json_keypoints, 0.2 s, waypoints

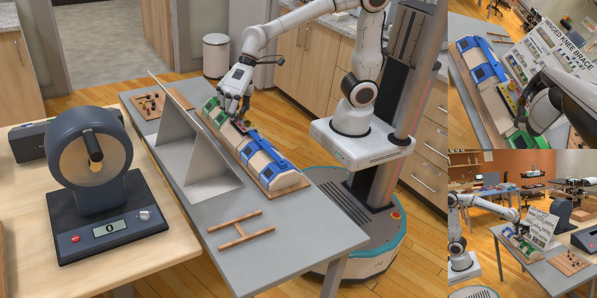R 557 -56 94, 0 0 -100, 84 54 0, 9, tips 23 44 154, 26 85 157, 9 63 99, -14 59 88, -30 58 79. Base. Camera 1107 1014 825, -34 -73 -59, -91 41 2
{"arm": {"points": [556.7, -55.8, 214.0, 544.8, -63.8, 94.0, 569.0, -48.4, 94.0], "thumb": [23.3, 44.0, 154.4], "index": [25.5, 84.7, 156.5], "middle": [9.3, 63.0, 98.9], "ring": [-13.8, 59.4, 88.2], "little": [-30.4, 57.9, 79.2]}, "base": [0.0, 0.0, 0.000]}

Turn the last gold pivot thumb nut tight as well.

{"arm": {"points": [556.0, -55.0, 214.1, 541.4, -64.7, 94.1, 570.8, -46.0, 94.1], "thumb": [24.3, 39.0, 154.4], "index": [25.5, 89.7, 156.5], "middle": [9.3, 63.0, 99.0], "ring": [-13.9, 59.4, 88.3], "little": [-30.1, 57.9, 79.2]}}
